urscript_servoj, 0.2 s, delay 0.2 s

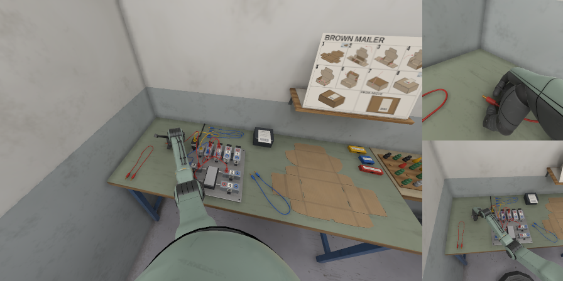R joints -24 40 57 5 -56 25, 771 370 -2, -3 34 -94, 100 9 0, 14, tips 22 33 129, 23 80 131, 8 53 90, -13 49 80. Torso joints 634. Base. Head 7 46. Camera 110 9 755, 69 8 -72, 11 -99 0
servoj([-0.4253, 0.6995, 0.9950, 0.0788, -0.9729, 0.4295])
rq_move(224)
set_thumb([0.022, 0.033, 0.129])
set_index([0.023, 0.080, 0.131])
set_middle([0.008, 0.053, 0.090])
set_ring([-0.013, 0.049, 0.080])
set_torso([0.634])
set_base([0.000, 0.000, 0.0000])
set_head([0.1151, 0.8014])

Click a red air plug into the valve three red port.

servoj([-0.4256, 0.7002, 0.9933, 0.0776, -0.9720, 0.4299])
rq_move(240)
set_thumb([0.022, 0.038, 0.129])
set_index([0.023, 0.075, 0.131])
set_middle([0.007, 0.053, 0.090])
